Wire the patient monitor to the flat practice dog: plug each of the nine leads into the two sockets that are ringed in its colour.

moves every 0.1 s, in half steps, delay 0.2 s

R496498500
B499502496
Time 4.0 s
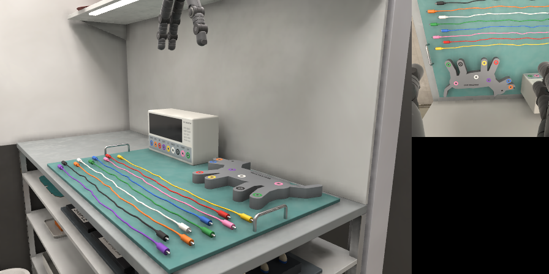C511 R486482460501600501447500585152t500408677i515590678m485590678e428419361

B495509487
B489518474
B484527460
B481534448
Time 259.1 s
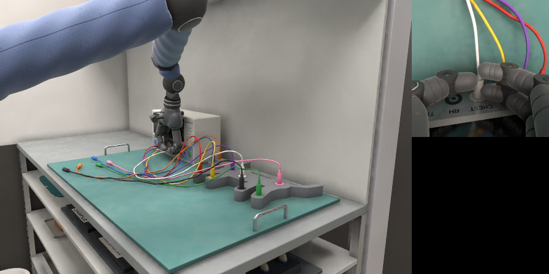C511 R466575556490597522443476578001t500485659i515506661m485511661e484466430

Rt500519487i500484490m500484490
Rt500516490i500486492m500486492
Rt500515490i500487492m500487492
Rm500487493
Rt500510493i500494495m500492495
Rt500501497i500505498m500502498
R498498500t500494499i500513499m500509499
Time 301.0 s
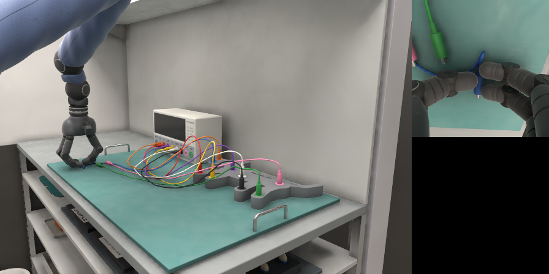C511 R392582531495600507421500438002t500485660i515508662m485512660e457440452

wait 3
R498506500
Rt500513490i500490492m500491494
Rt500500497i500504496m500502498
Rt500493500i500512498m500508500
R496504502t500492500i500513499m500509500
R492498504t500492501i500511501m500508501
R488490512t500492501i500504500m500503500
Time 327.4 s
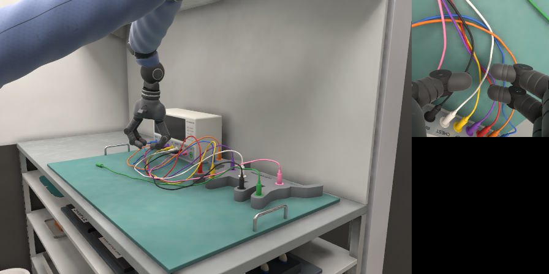C511 R444567533488598514402486514020t500478659i515521660m485520660e481451418

R392504486500430492500e467470547
R398508486500432490500e465474551
R408514487500432490500e465478553
R428520491500438492500e469484547
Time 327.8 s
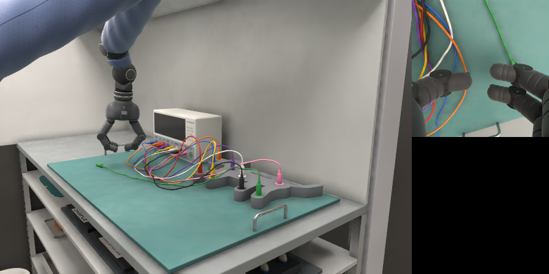C511 R422569530490599509407494464020t500478659i515521660m485520660e473444428

R452526495500446494500e477492540
R472526494500458496500
R488518498502472496500
R496510498502484498500
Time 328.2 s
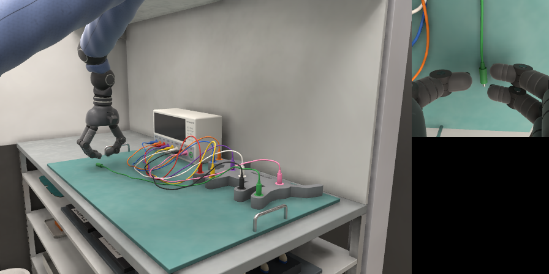C511 R411574528493600505428499430020t500478659i515521660m485520660e467441437

hold
R498500500
hold
hold
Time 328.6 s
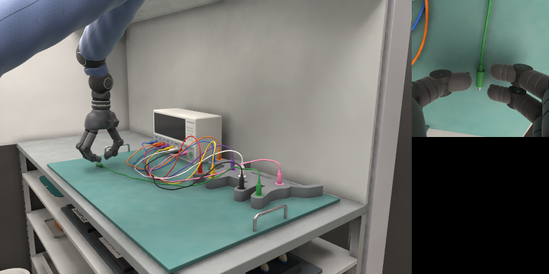C511 R411576528494600506433500425020t500478659i515521660m485520660e466442438

hold
R498508498
R498520498498500498500
R496526498
R496524500
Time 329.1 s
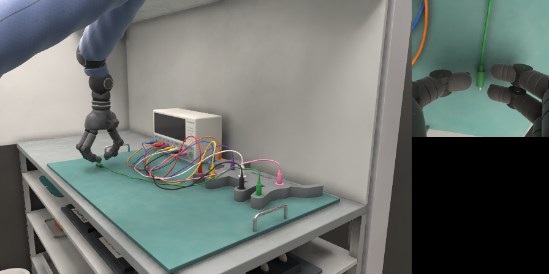C511 R411578528494600506433500426020t500478659i515521660m485520660e467443439

R498518500
R498512500
hold
hold
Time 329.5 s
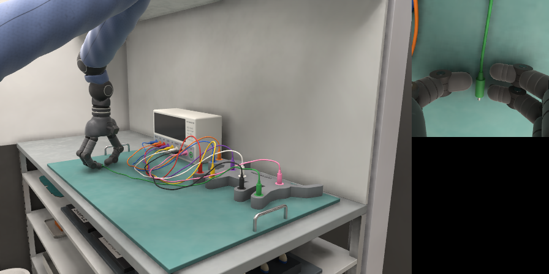C511 R411583528494600505433500426020t500478659i515521660m485520660e467446442

Ri500500501
hold
Rt500504500i500497501m500496500
R498500500t500505500i500496501
R498502500m500496501
Rt500504500i500495500m500496500
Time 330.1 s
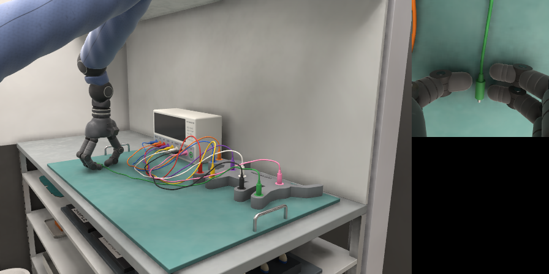C511 R411583528495600505433500426017t500480659i515520660m485519660e467446442

Rt500503500m500495500
Rt500503500i500496501m500495500
Rt500498500i500496501m500501500
Ri500496501m500501500
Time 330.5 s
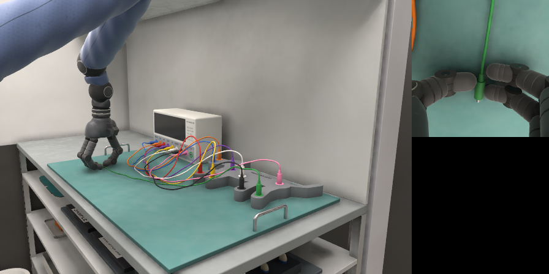C511 R411583528495600505433500426008t500484658i515515659m485514660e467446442

Ri500496501
Ri500496501
Ri500496501
Ri500495501
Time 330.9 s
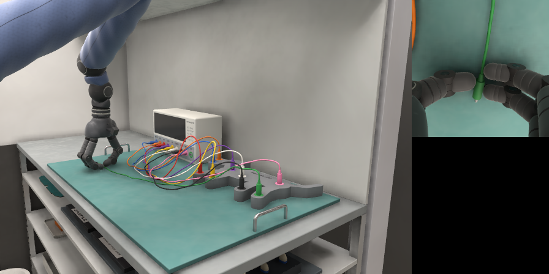C511 R411583528495600505433500426009t500482658i515513660m485515660e467446442

hold
Ri500495500
Ri500495500
hold
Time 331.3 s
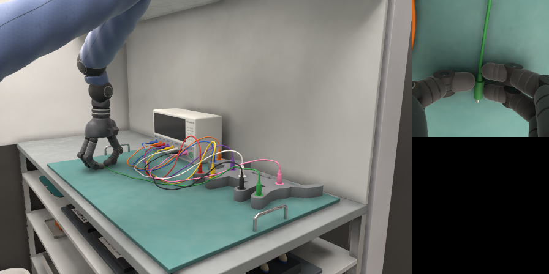C511 R411583528495600504433500426008t500482659i515510660m485515660e467446442

Ri500495501
hold
Ri500495500
Rt500508496i500495497m500494497
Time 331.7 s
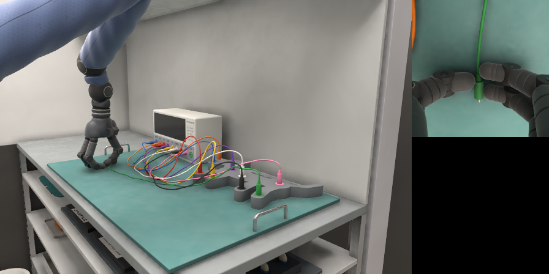C511 R411583528495600505433500426007t500482659i515507660m485515660e467446442

Rt500515492i500490494m500488494
Rt500520488i500486491m500484491
hold
Rm500484491
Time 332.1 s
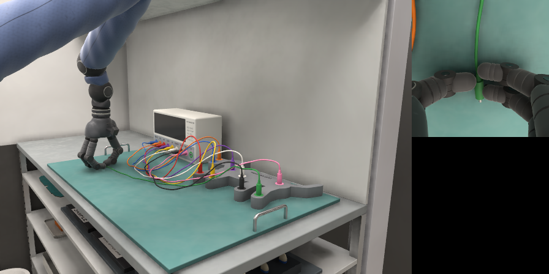C511 R411583528495600505433500426002t500485657i515506659m485513660e467446442

Rt500517489i500485491
hold
hold
R498494500
